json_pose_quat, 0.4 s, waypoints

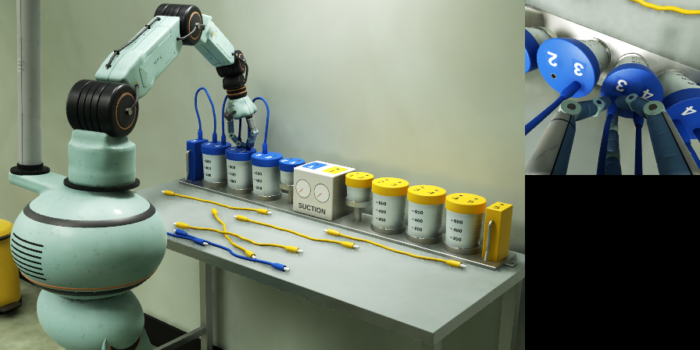R 656 179 160, 16 -14 -98, 21 97 -11, 8, tips 0 -11 144, 11 7 144, -11 6 145. Base. Camera -971 -1304 676, 72 63 -27, 66 -75 0
{"arm": {"position": [0.656, 0.179, 0.160], "rotation": [0.089, 0.100, 0.989, -0.062], "gripper": 0.008, "thumb": [0.000, -0.011, 0.144], "index": [0.011, 0.007, 0.144], "middle": [-0.011, 0.006, 0.145]}, "base": [0.000, 0.000, 0.000]}

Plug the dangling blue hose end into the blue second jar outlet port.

{"arm": {"position": [0.656, 0.179, 0.168], "rotation": [0.086, 0.119, 0.987, -0.066], "gripper": 0.028, "thumb": [0.000, -0.023, 0.145], "index": [0.021, 0.012, 0.146], "middle": [-0.021, 0.012, 0.146]}}
